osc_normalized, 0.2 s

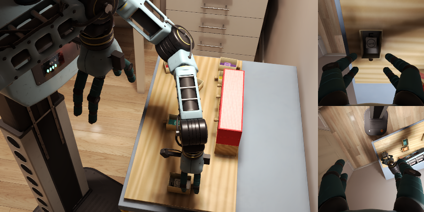R 336 -94 1312, 0 0 -100, 0 100 0, 112, tips 19 -66 131, 19 66 131, -19 66 131, -19 -66 131. L 475 71 872, 5 1 -100, -36 93 -1, 60, tips 18 39 131, 19 -38 131, -19 -38 132, -19 38 131. Base. Camera 718 -492 1873, -36 56 -74, 85 53 -1

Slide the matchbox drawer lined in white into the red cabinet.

[0.000, 0.000, 0.000, 0.000, 0.000, 0.000, -1.00, 0.000, 0.000, 0.000, 0.000, 0.000, 0.000, 0.000, 0.000, 0.000, 0.000, 0.000, 0.000, 0.000, 0.001, -0.074, 0.000, 0.002, 0.016, -0.09, 0.000, 0.000, 0.000, 0.000, 0.000, 0.000, 0.000, 0.000, 0.000, 0.000, 0.000, 0.000, 0.000, 0.000, 0.000]
